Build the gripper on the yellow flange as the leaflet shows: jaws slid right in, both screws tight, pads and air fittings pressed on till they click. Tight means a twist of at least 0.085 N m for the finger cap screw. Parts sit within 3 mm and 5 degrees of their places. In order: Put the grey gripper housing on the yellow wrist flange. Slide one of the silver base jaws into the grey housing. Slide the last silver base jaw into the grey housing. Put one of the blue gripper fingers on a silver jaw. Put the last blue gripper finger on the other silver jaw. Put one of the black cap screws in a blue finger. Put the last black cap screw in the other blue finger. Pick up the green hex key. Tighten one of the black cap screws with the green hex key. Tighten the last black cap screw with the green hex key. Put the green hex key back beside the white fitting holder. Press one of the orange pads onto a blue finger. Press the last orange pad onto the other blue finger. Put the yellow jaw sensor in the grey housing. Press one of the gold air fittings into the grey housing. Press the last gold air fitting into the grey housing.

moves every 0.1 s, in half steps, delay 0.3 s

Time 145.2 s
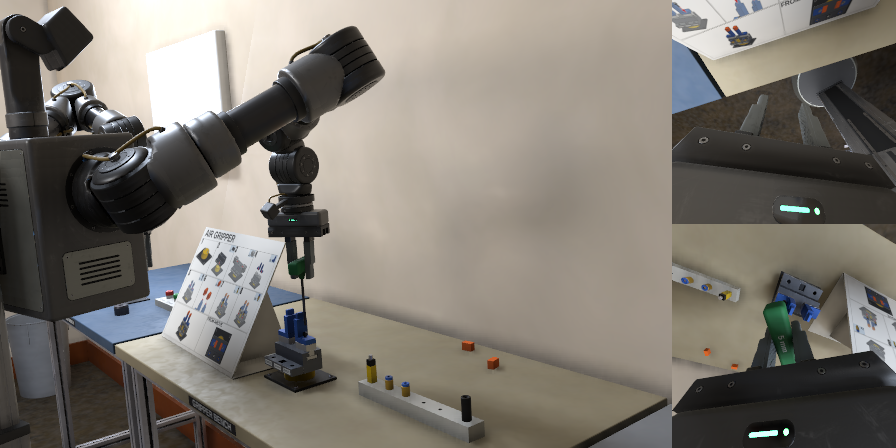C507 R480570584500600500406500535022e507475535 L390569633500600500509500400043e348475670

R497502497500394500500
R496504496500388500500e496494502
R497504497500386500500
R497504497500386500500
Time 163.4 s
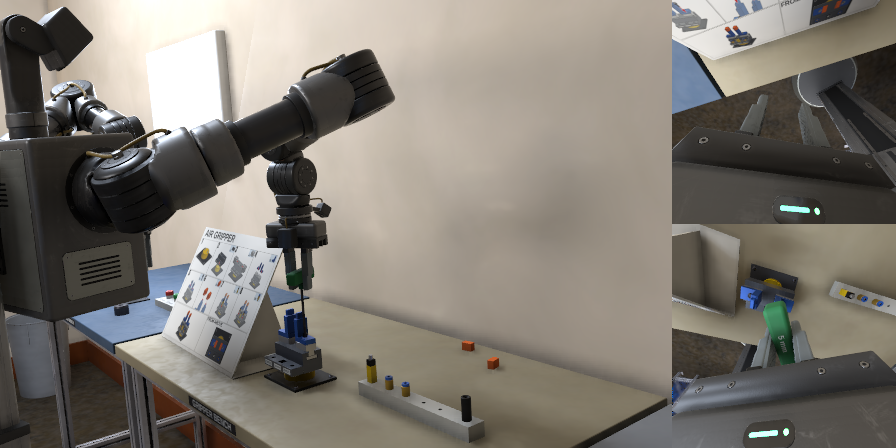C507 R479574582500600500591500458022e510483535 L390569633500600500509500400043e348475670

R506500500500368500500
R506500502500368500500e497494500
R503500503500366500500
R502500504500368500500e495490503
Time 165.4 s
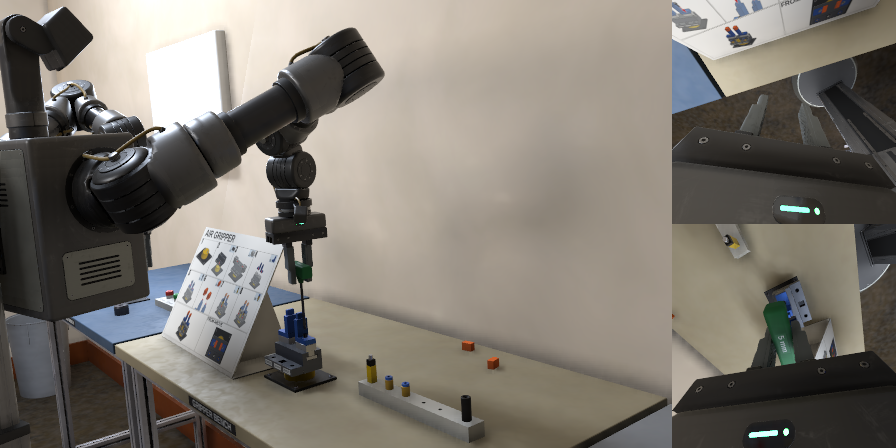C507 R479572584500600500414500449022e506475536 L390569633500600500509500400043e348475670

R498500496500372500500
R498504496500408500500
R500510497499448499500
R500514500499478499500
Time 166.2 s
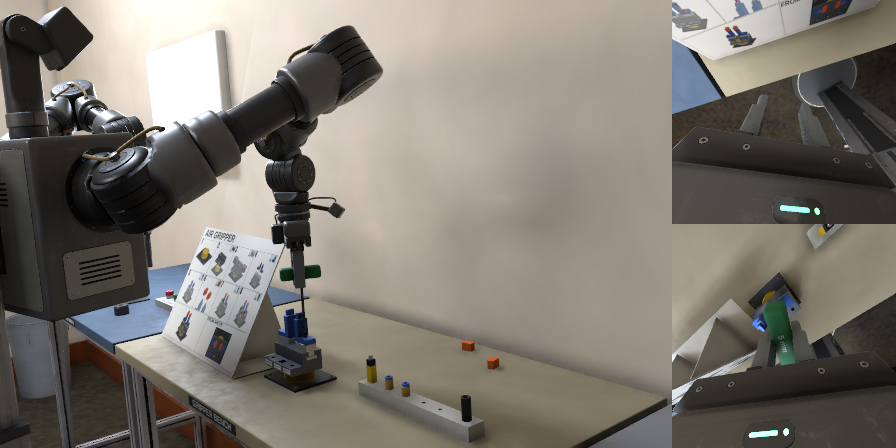C507 R478574583500600500517500401022e506474537 L390569633500600500509500400043e348475670

hold
R499502501500546500500e499498501
R500502503500592500500
R500502506500622500500
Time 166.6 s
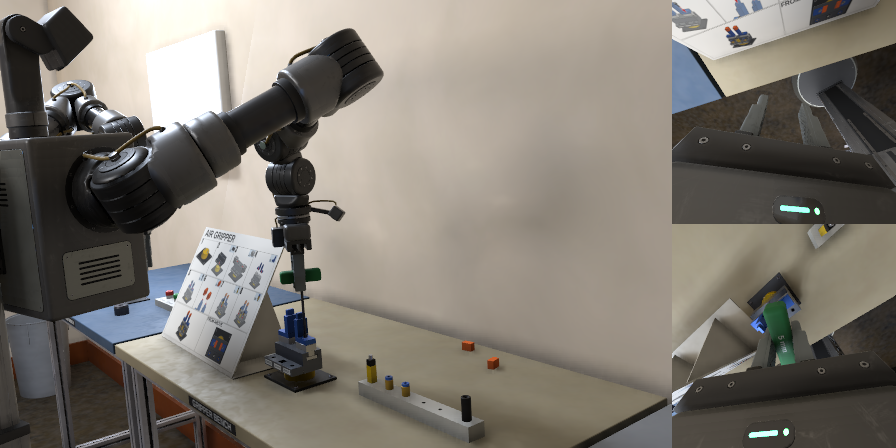C507 R478575583500600500517500401022e506475537 L390569633500600500509500400043e348475670

R502502504503624500500e504506498
R502502504503626500500
R503502503503626500500
R504502504501626501500
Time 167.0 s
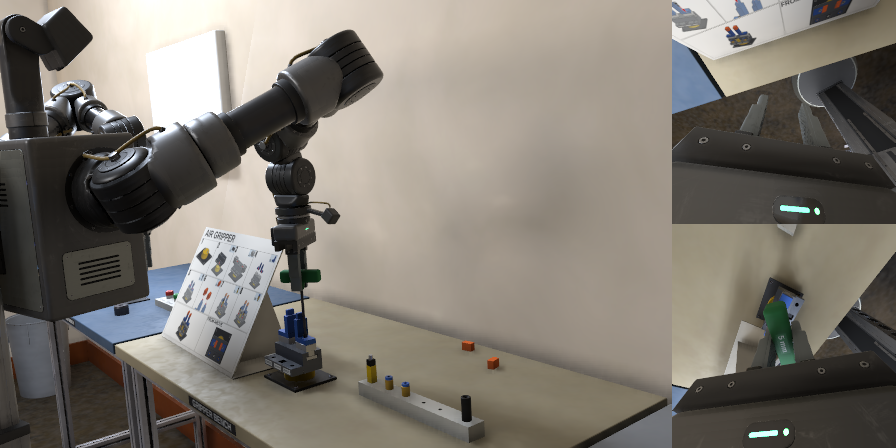C507 R478575584500600499461500408022e506476538 L390569633500600500509500400043e348475670

R506502502501626501500e505508497
R504502501500626500500
R504502501500626500500
R503502500500628500500
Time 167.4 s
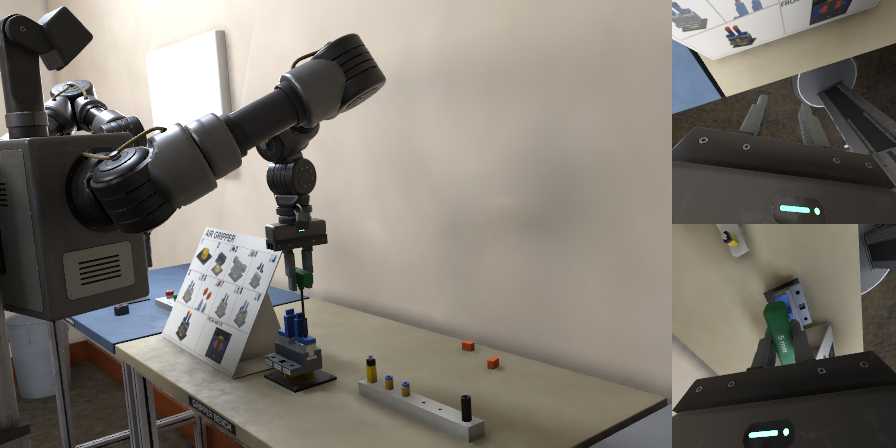C507 R479575584500600500406500465022e507477538 L390569633500600500509500400043e348475670

R504502498500626500500e505508494
R503502497501626499500
R503502497501626499500
R503502497501626499500e507510495
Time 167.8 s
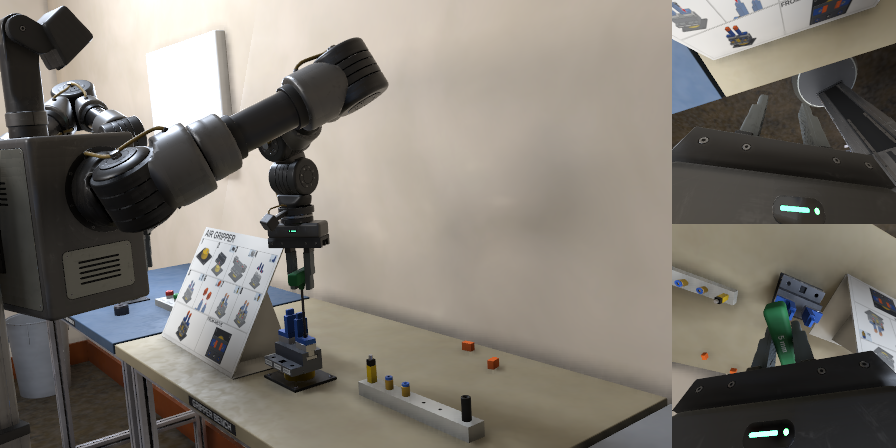C507 R479575584500600500411500545022e508479537 L390569633500600500509500400043e349475670

R503502497501626501500
R501502496501626501500e502502494
R500502497500626500500
R498502496500626500500
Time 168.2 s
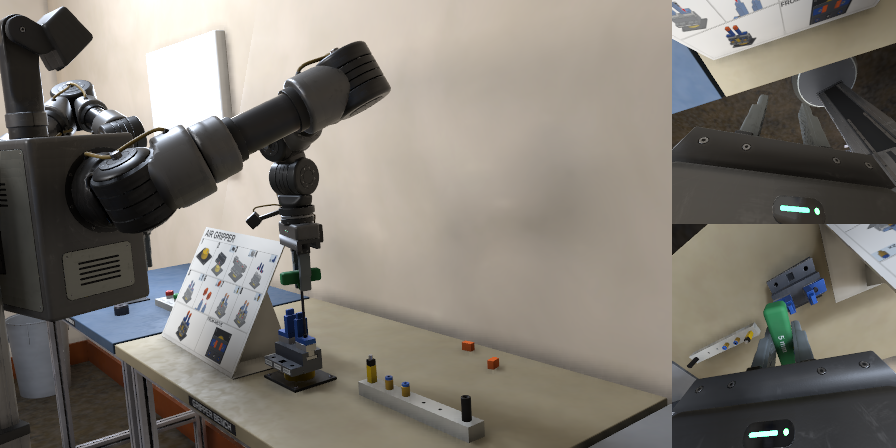C507 R480575583500600500473500596022e509480536 L390569633500600500509500400043e348475670

R497502497500626500500
R497502497500628500500e504508498
R497502497501626501500
R496502499501626501500
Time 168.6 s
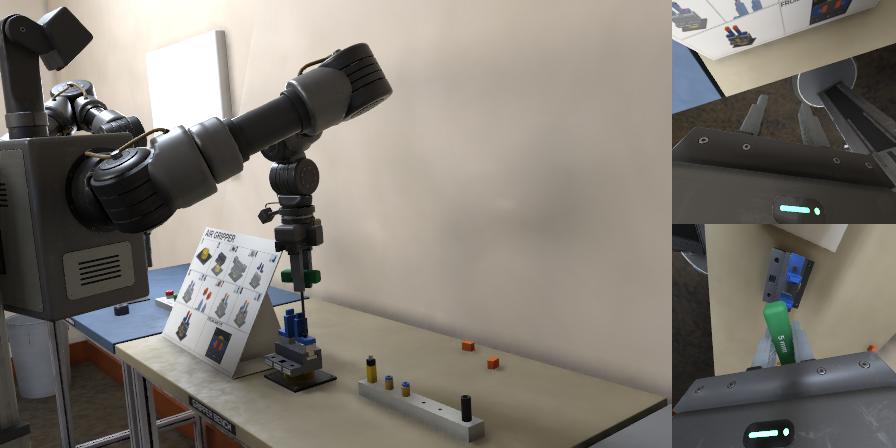C507 R480575583500600500552500586022e509481536 L390569633500600500509500400043e348475670

R496502499501626501500e501502499
R496502502500626500500
R496502502500620500500
R496502502500582500500
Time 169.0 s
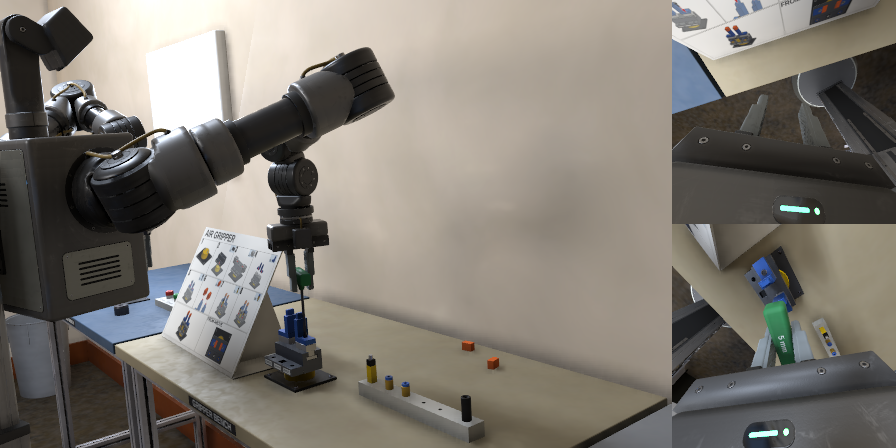C507 R479575582500600500598500520022e510483535 L390569633500600500509500400043e348475670

hold
R500502500
hold
hold
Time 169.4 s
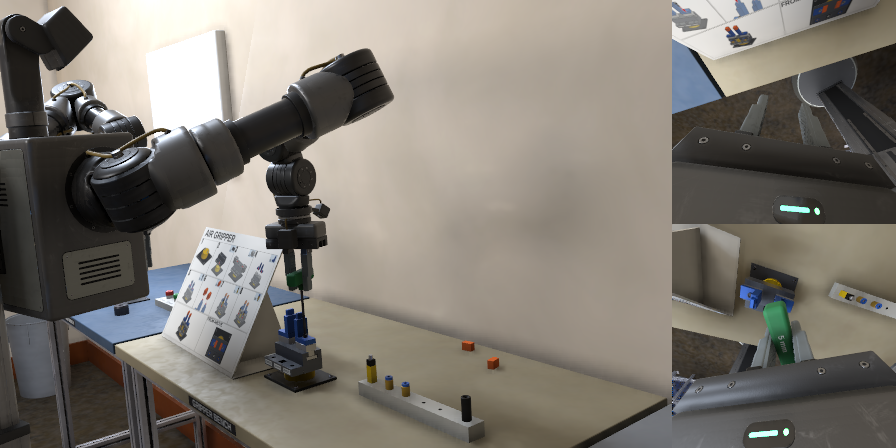C507 R478575582501600499590499456022e510483536 L390569633500600500509500400043e348475670

R500488500500492500500
R500478500500478500500
R503476500500438500500
R501488499500398500500e497486495
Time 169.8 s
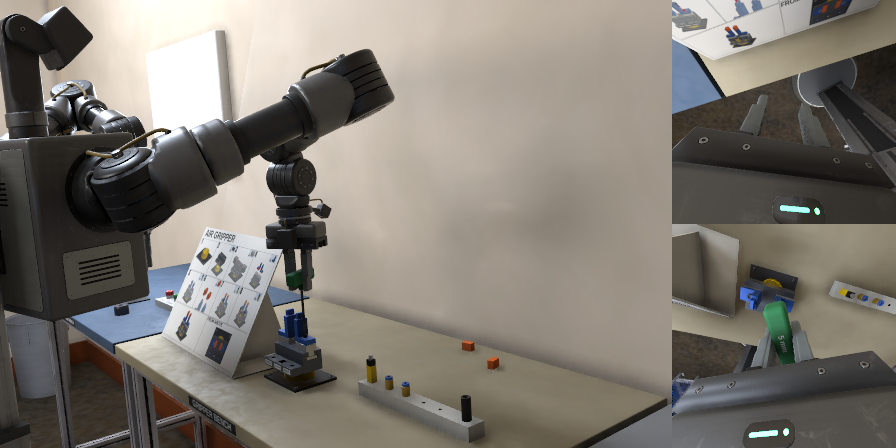C507 R478575582500600500589500455022e510483536 L390569633500600500509500400043e348475670

R503496500500374500500e497490497
R504500501500368500500
R506500502500368500500e499494499
R506500502500368500500
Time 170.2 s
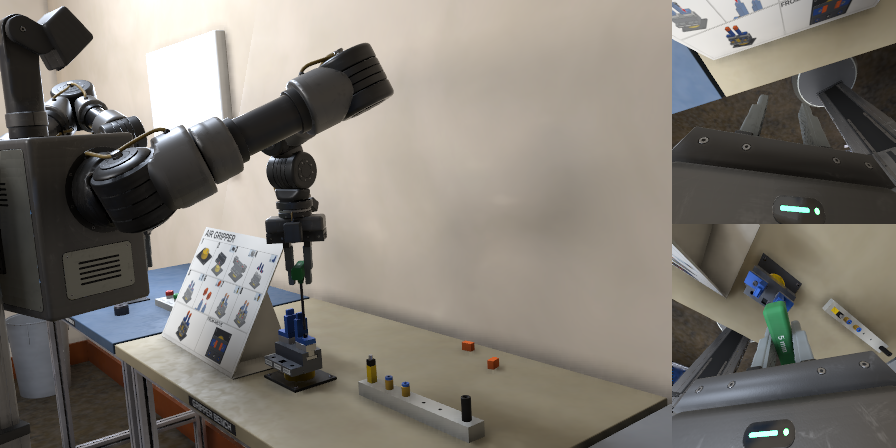C507 R479572582500600500600500499022e510481534 L390569633500600500509500400043e348475670

R503500503500368500500
R500500503500366500500e496492502
R500500503501366499500
R500498506501366499500
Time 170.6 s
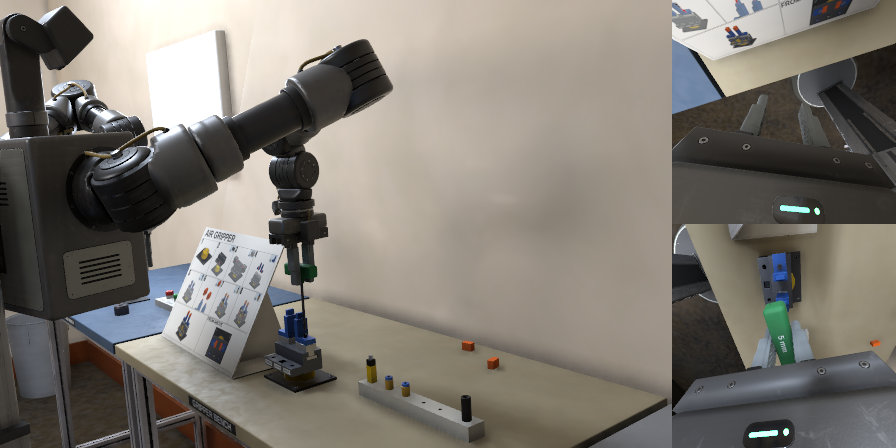C507 R480572583500600500566500575022e510480534 L390569633500600500509500400043e348475670

R499498504500366500500e495492503
R499498504500368500500
R497500503500368500500
R497500503500366500500e493488505
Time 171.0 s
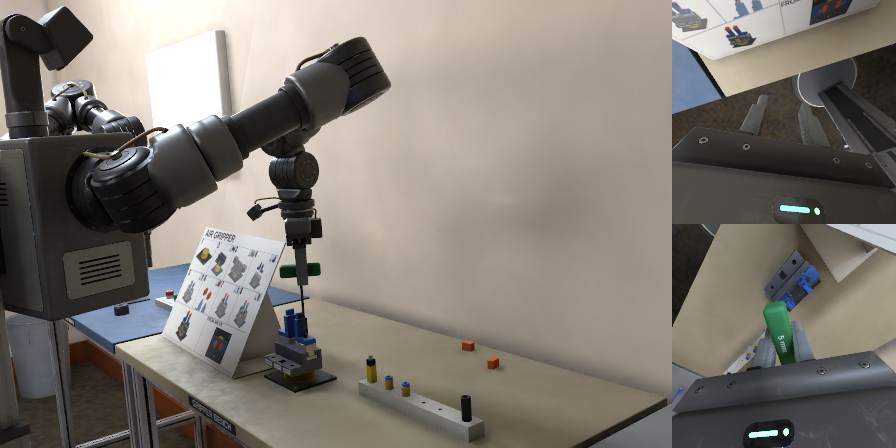C507 R480572583500600500485500599022e509479535 L390569633500600500509500400043e348475670

R496500502500368500500
R496498502500368500500
R494500500500368500500
R496500502500368500500e495492503
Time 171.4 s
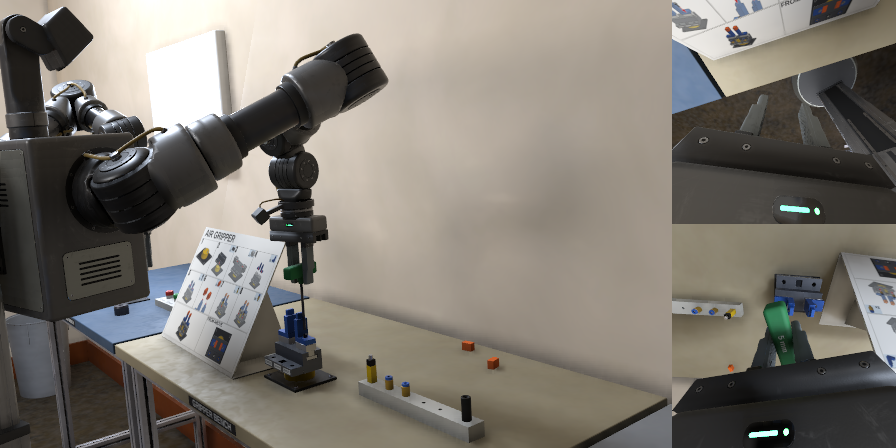C507 R480572584500600500415500552022e508477536 L390569633500600500509500400043e348475670

R496500499500366500500
R497498497500366500500
R496498496500368500500e496490499
R498500496500368500500
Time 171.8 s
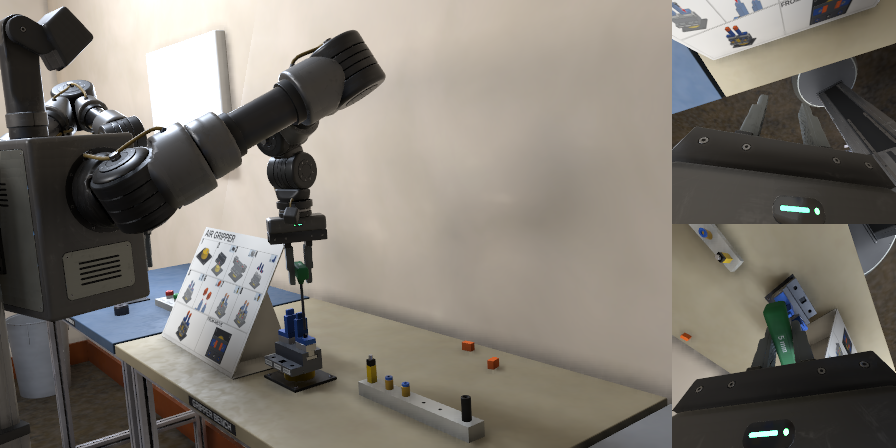C507 R479573584500600500405500469022e507476537 L390569633500600500509500400043e348475670

R498500496500366500500
R498500496500374500500e496492499
R498504496500408500500
R500508497500446500500
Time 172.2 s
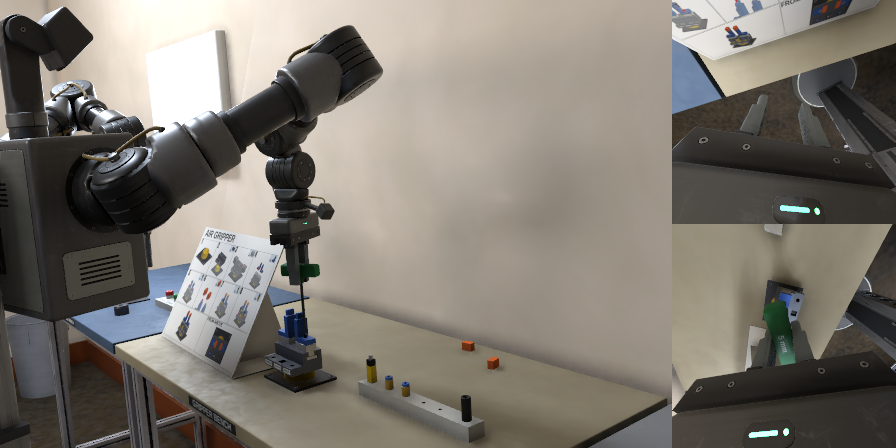C507 R478572584500600500462500407022e506474536 L390569633500600500509500400043e348475670

R499514499
R500518500500494500500
hold
hold
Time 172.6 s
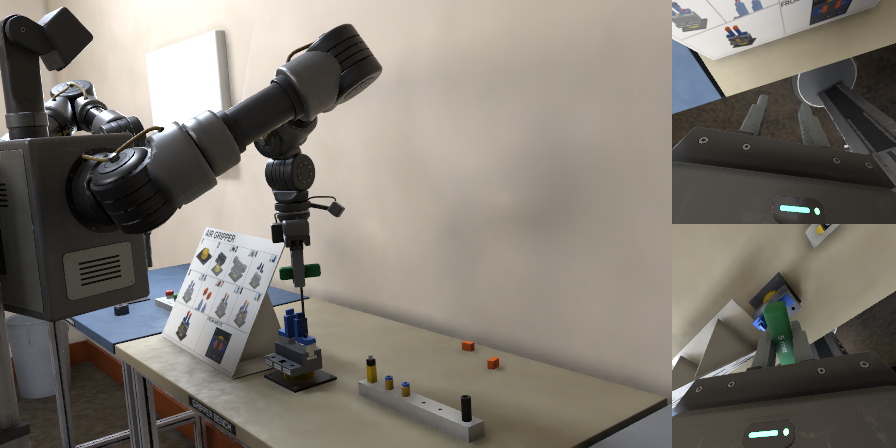C507 R478573583500600500516500401022e506474536 L390569633500600500509500400043e348475670

hold
R500502503500544500500
R500502503500590500500
R500502506500622500500e503506503
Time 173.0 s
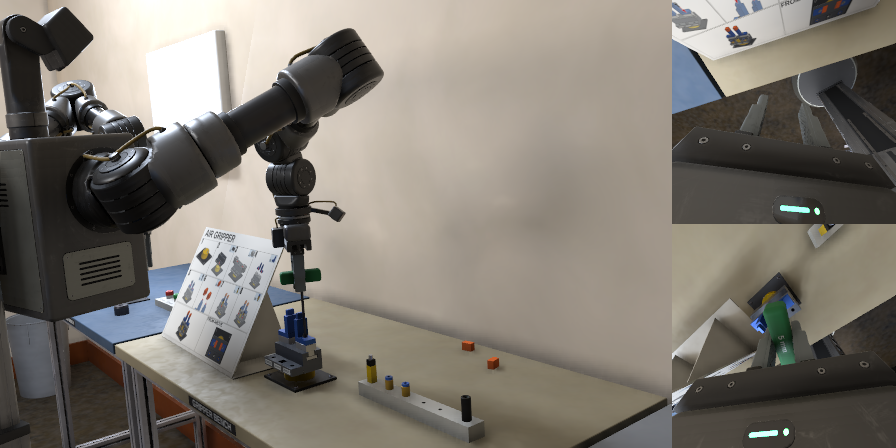C507 R478575583500600500517500401022e506475537 L390569633500600500509500400043e348475670

R502502504503626500500
R502502504503626500500
R503502503503626500500e504508498
R504502504500626500500
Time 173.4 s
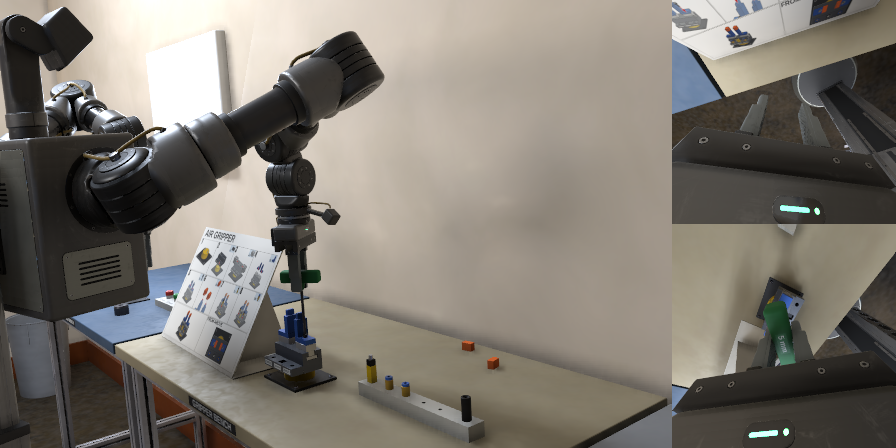C507 R478576584500600500462500408022e506476538 L390569633500600500509500400043e348475670

R504502504500628500500
R504502501500626500500e504508498
R504502501503626500500
R504502498503626500500
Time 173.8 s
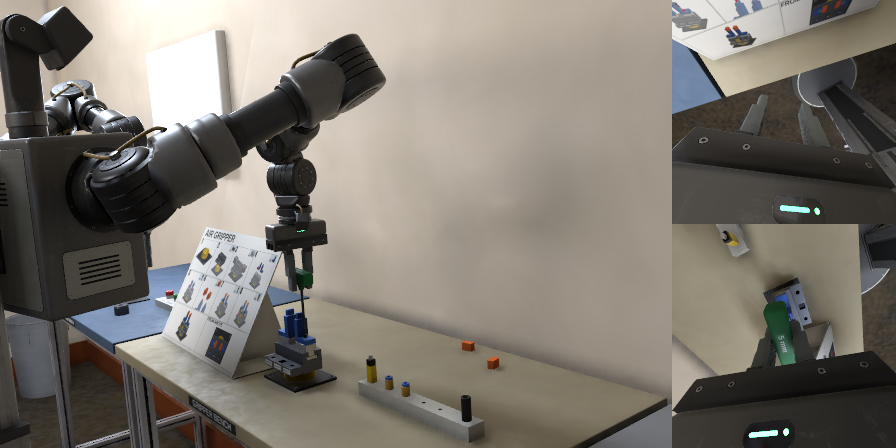C507 R479576584500600500406500465022e507477538 L390569633500600500509500400043e348475670

R504502498501628501500e505508494
R504502498501626501500
R501502499500626500500
R500502497500626500500
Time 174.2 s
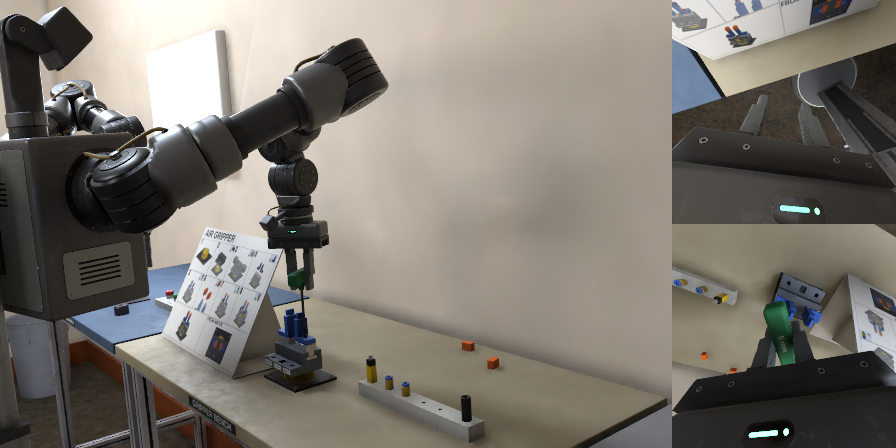C507 R479576584500600500411500545022e508479537 L390569633500600500509500400043e348475670

R500502497500626500500e505508497
R500502497501626501500
R500502497501626501500
R498502496501626501500e504506496
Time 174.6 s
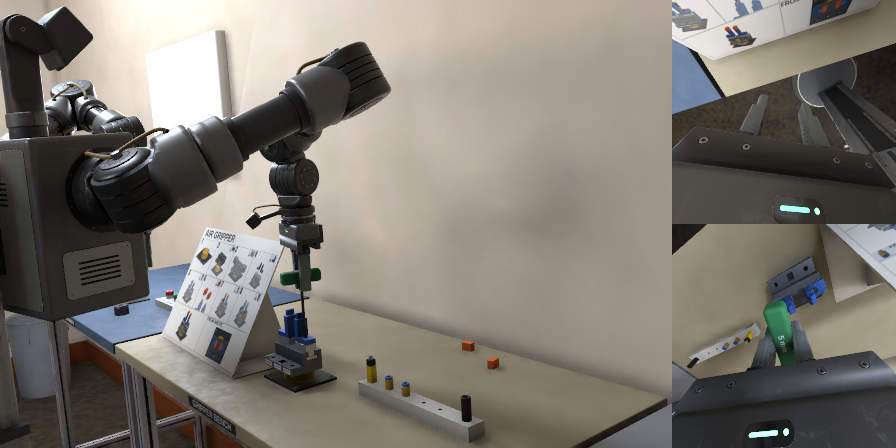C507 R480576583501600500473500596022e509480537 L390569633500600500509500400043e348475670

R497502497501626501500
R497502497501626501500
R496502499501626501500
R496502499501628501500e501506499
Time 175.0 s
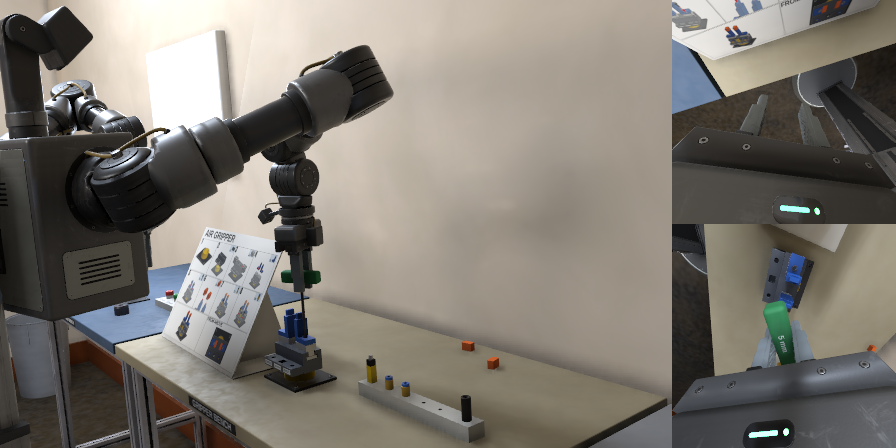C507 R480576583500600500552500586022e510482536 L390569633500600500509500400043e348475670

R494502500501626501500
R496502502501626501500
R496502502501618501500
R497502503501582501500e500504503
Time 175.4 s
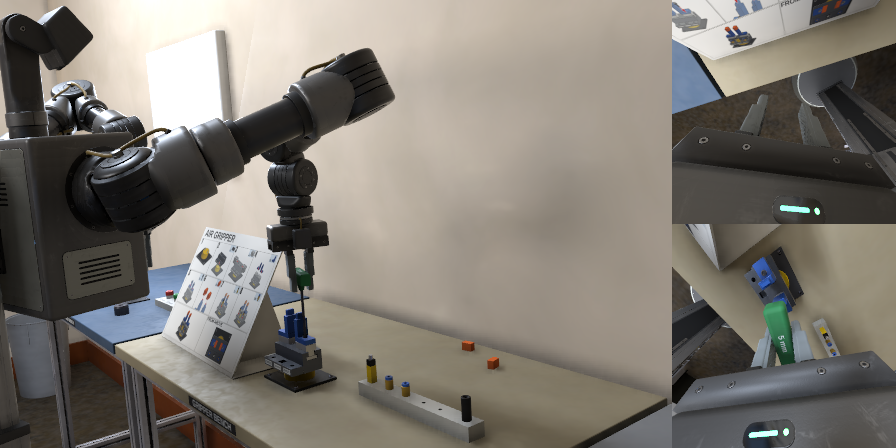C507 R479576582500600500598500520022e510483535 L390569633500600500509500400043e348475670

R500500500500484500500
hold
R501500499
hold
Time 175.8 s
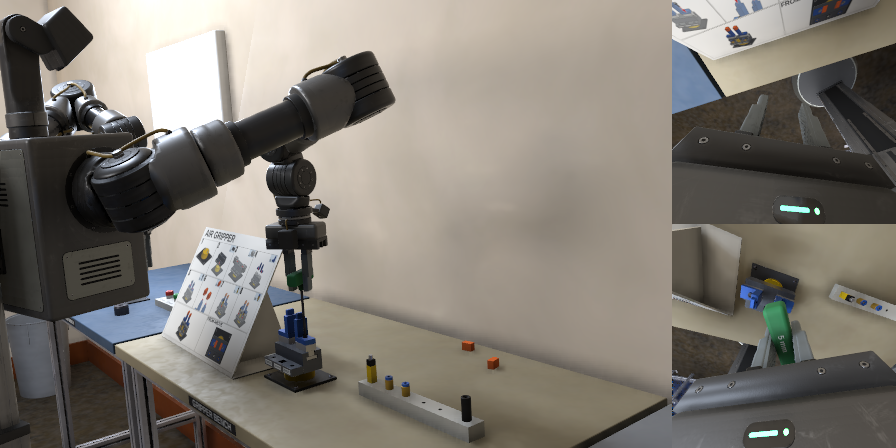C507 R478576582500600500591500458022e511484536 L390569633500600500509500400043e348475670

hold
R500494500
R500488500
R500478500
R503470497500496500500
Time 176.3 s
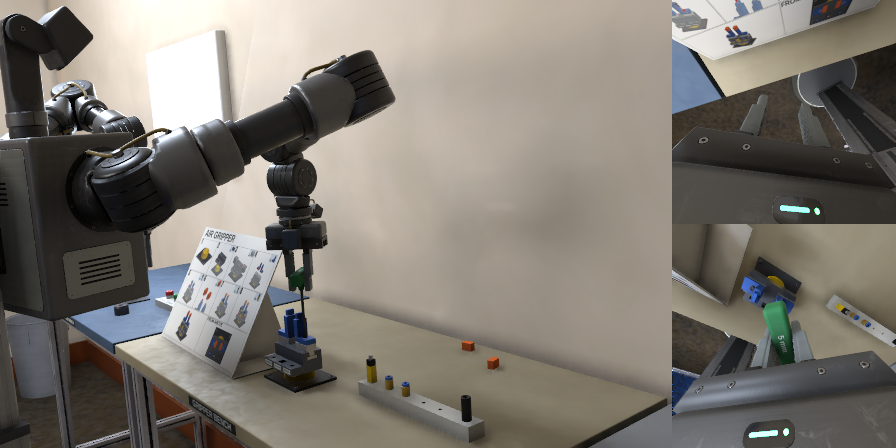C507 R479576582500600500598500478022e511484536 L390569633500600500509500400043e348475670

R517458481500480500500
R540452461500460500500e503460433
R571460432500432500500e508462398
R594474409500410500500e516482373
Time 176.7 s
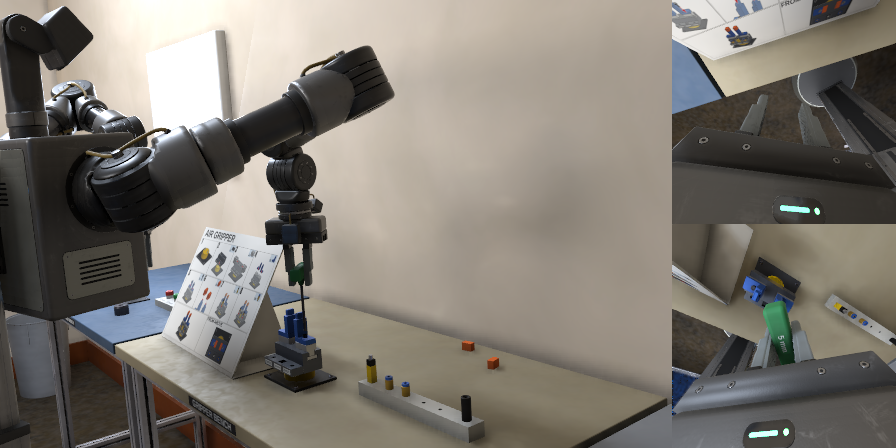C507 R479572582500600500598500479022e510481534 L390569633500600500509500400043e348475670

R607490394500396500500e521510361
R611498393499392499500e517524366
R613504394499392499500e511532373
R607508397499394499500e503534385
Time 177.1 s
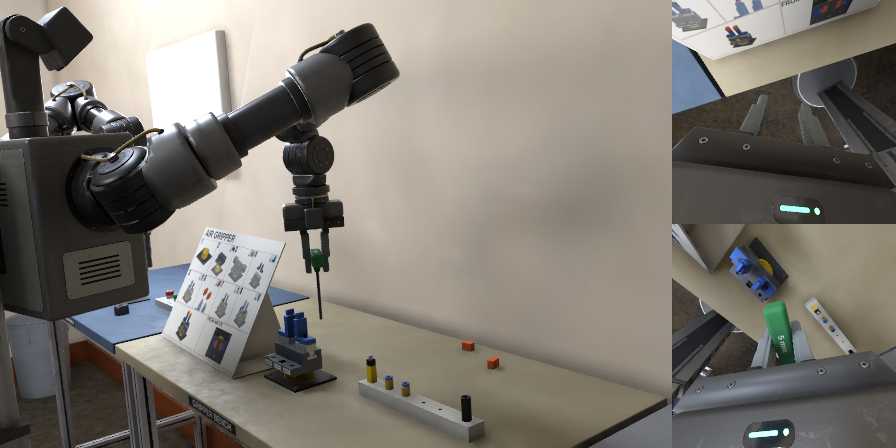C507 R490565572500600501598500517022e512476517 L390570633500600500509500400043e348475670

R604510397499394499500e498534397
R604514397497394497500e493532408
R606516399500396497500e491534420
R604520397500396497500
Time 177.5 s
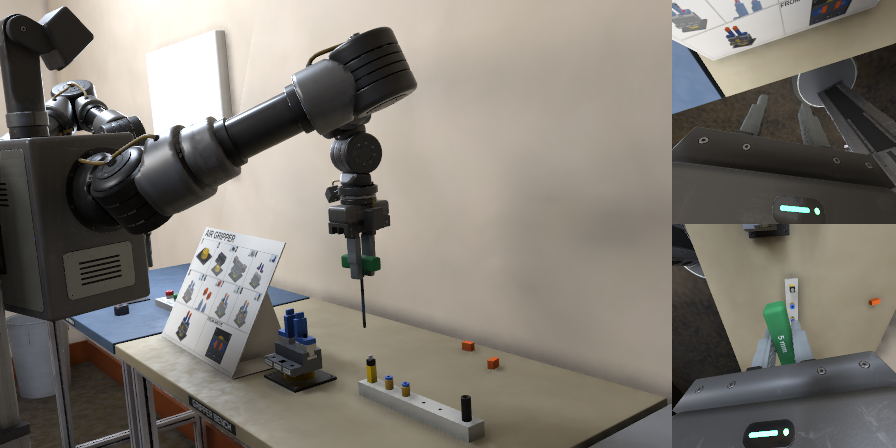C507 R511565552499600501564500577022e515481492 L390569633500600500509500400043e348475670

R602526398500396497500
R597534396497398497500
R578542412497414497500
R553550432497438497500
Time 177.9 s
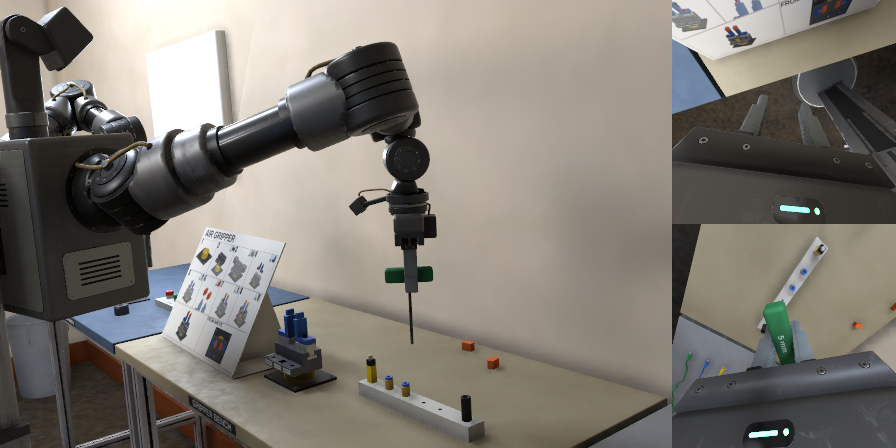C507 R530568533499600501501499600022e513488476 L390569633500600500509500400043e348475670

R525544460500464497500
R507530483
R498514496
R496508499
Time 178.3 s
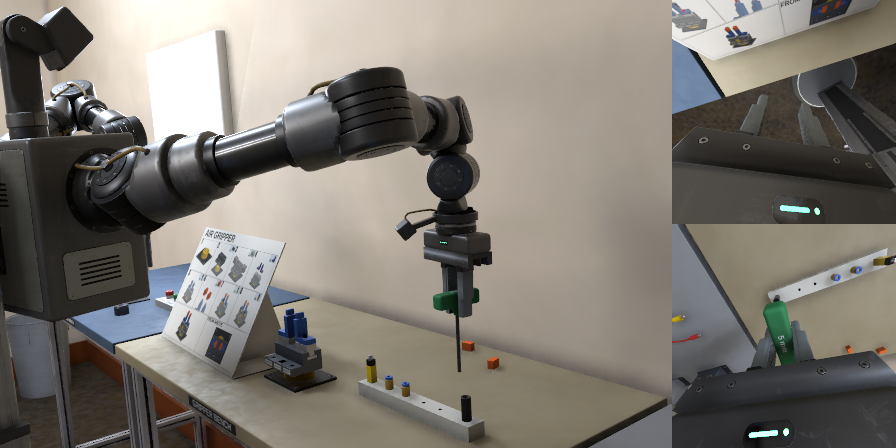C507 R545576516499600500448500585022e512496467 L390569633500600500509500400043e348475670

hold
R500502500
hold
hold
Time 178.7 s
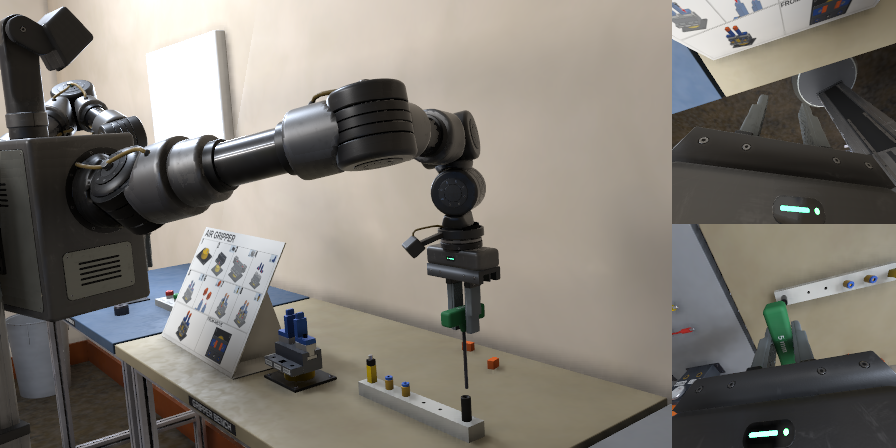C507 R546580514500600500442500581022e512499466 L390569633500600500509500400043e348475670

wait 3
R499508501
R497518500
R497524500
R499526499e503518500
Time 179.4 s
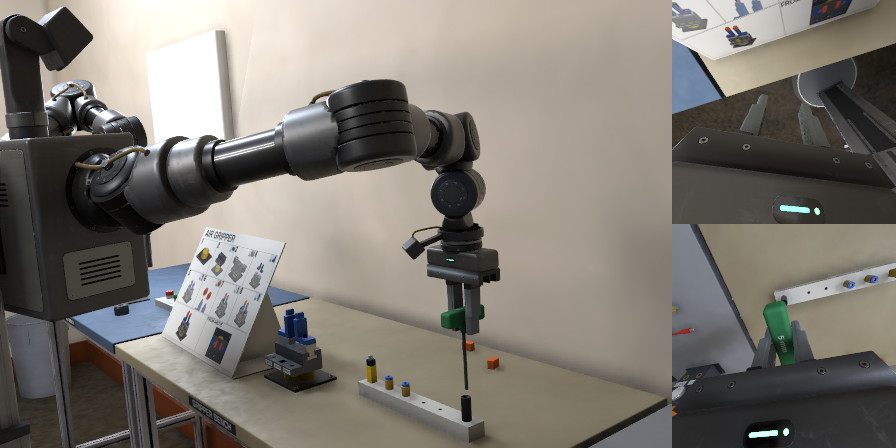C507 R546581514500600500442500581022e512499466 L390569633500600500509500400043e348475670

R500532500e504524501
R500538500e504524501
R500546500e504524501
R500550500e504524501
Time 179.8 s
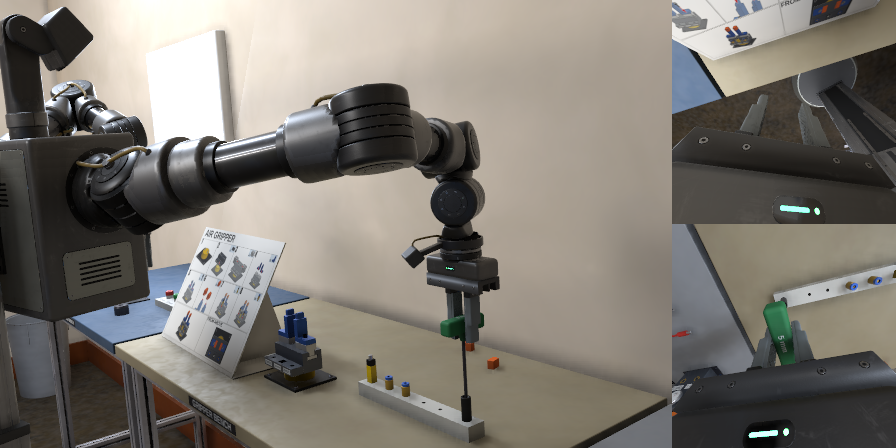C507 R546584514500600500442500581022e512501466 L390569633500600500509500400043e348475670

R500546500e504526504
R500538500e503524500
R500526500
R500516500
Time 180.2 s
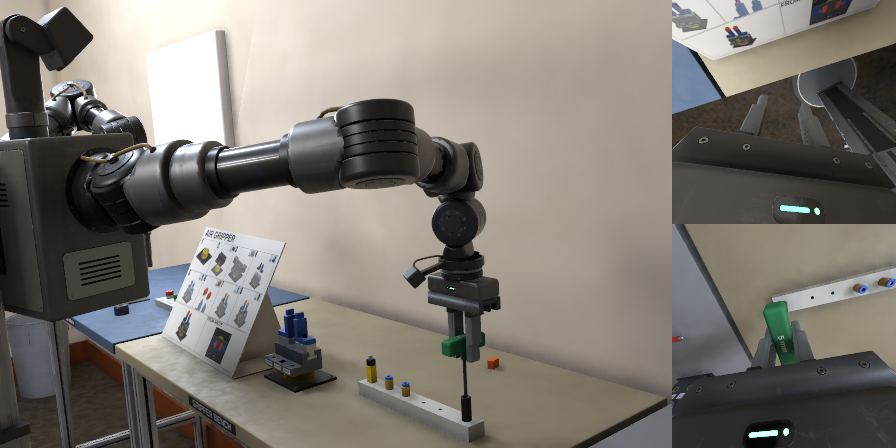C507 R546593514500600500442500581022e513505466 L390569633500600500509500400043e348475670

hold
hold
hold
R500500500500500500521
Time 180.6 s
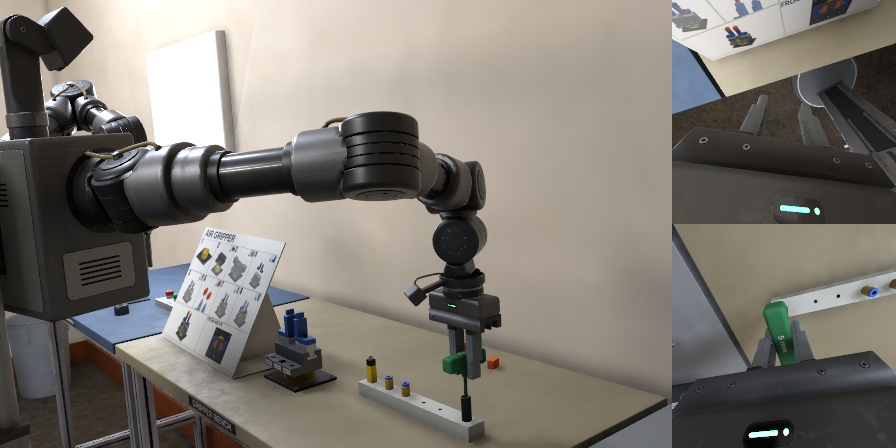C507 R546599514500600500442500581022e514509467 L390569633500600500509500400043e348475670

hold
hold
hold
R499498499
R499486499
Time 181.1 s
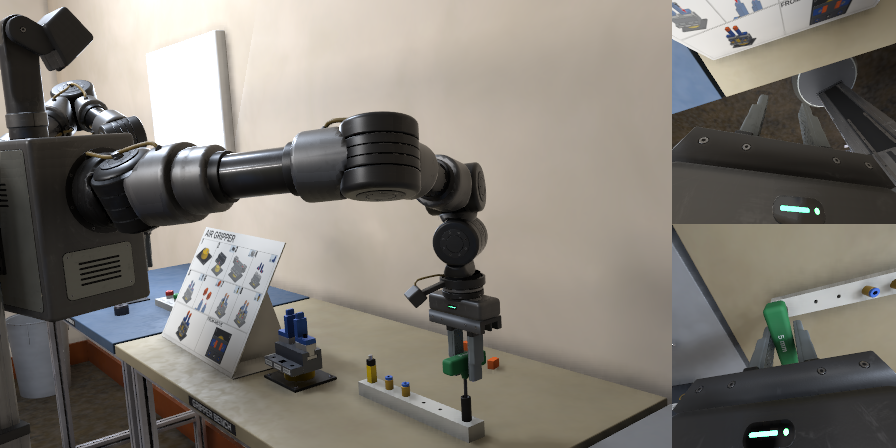C507 R546599514500600500442500581034e514509467 L390569633500600500509500400043e348475670

R499472499
R500454500
R500440503500500500497
R502424510500498500507
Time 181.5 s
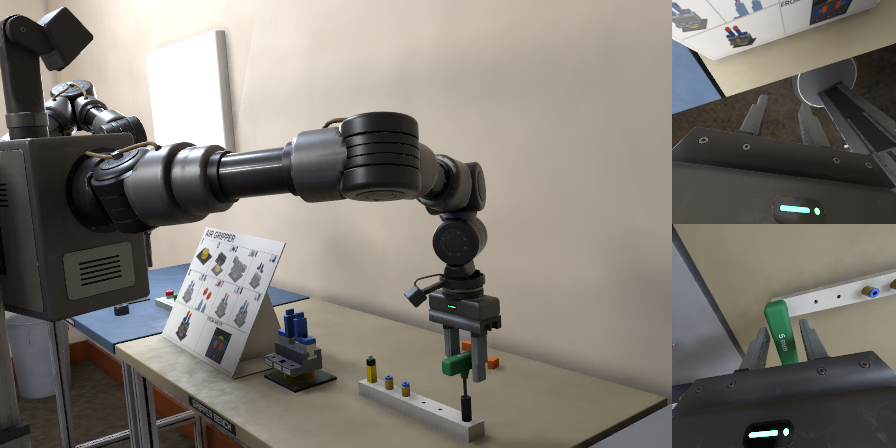C507 R546598513500600500442500581043e514509466 L390569633500600500509500400043e348475670

R507420522501498499505e501458514
R522440557502494494500e511446545
R537472594505492491500e522450578
R547508622508490488500e529470600
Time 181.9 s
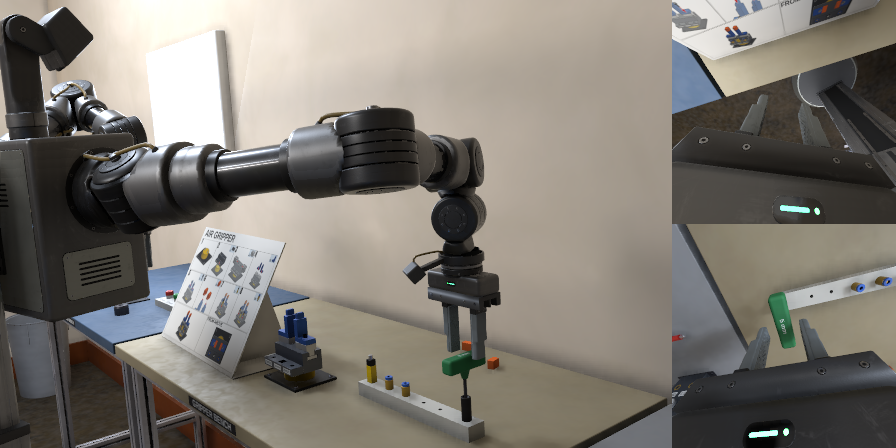C507 R546588514500600501442500581040e513506465 L390569633500600500509500400043e348475670

R549532629508488488500e528490605
R550546630511488488500e526514603
R549550629512488487500e523530603
R549550629513488488503e519546599
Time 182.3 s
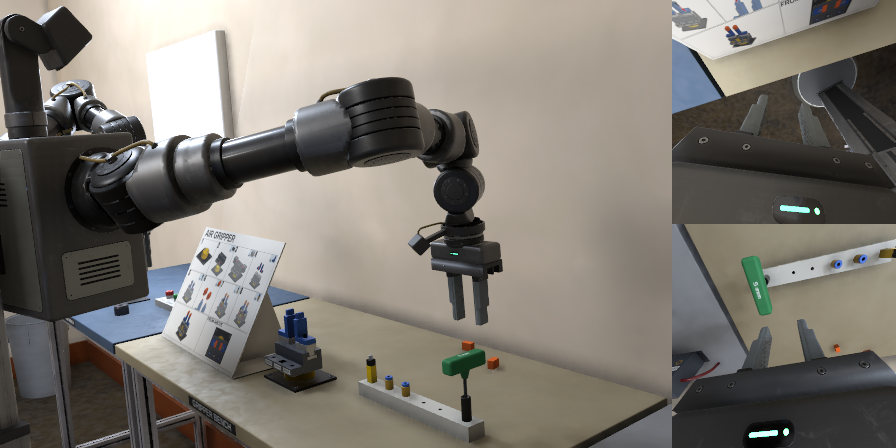C507 R552581529505600504438500578038e516498477 L390569633500600500509500400043e348475670

R549548629512488487497
R549548629513488488500
R549550629512490487500
R544558622512490489500
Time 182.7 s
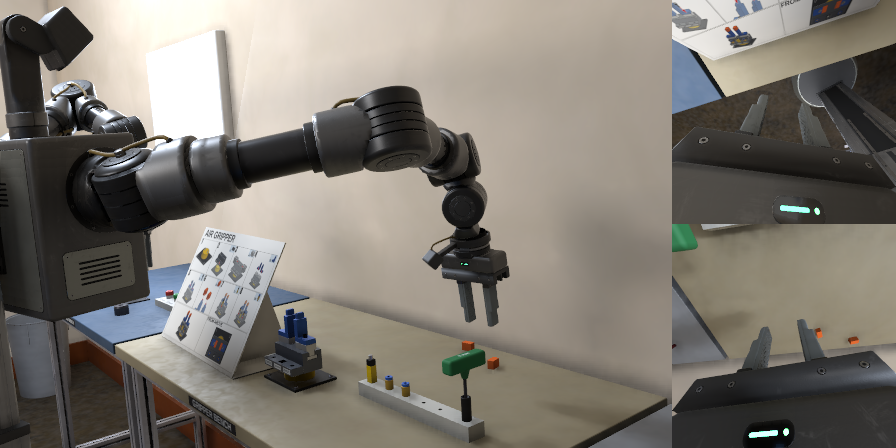C507 R561589553512599510432500573038e521502498 L390569633500600500509500400043e348475670

R538568611512490489500
R523574577
R510572543505496494500
R501554514
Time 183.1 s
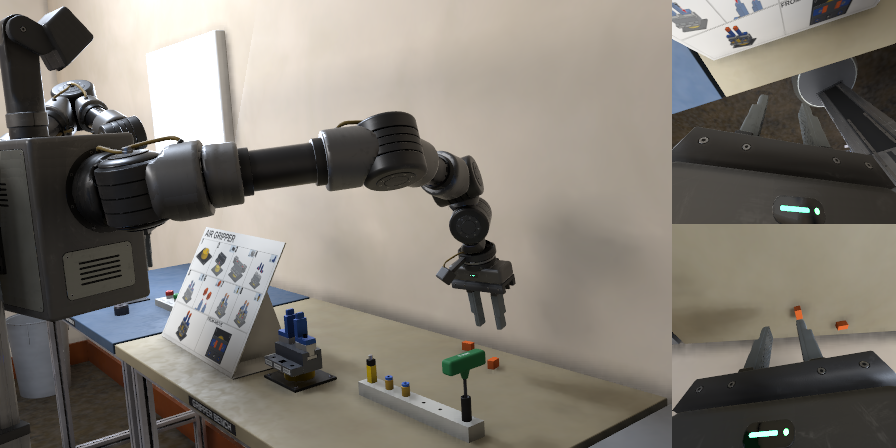C507 R570599577517597518427500568035e520510519 L390569633500600500509500400043e348475670

R499534501
R499516499
R499510499
hold
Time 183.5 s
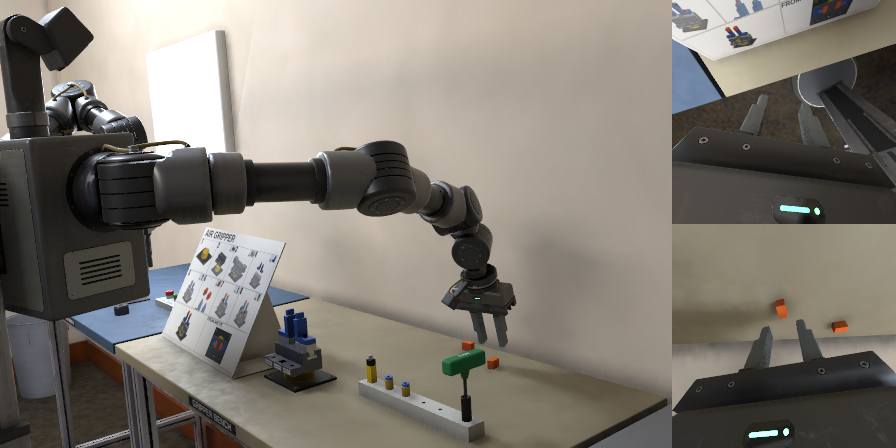C507 R572612588520595523424500566035e518521531 L390569633500600500509500400043e348475670

hold
hold
R499512499
R499524499
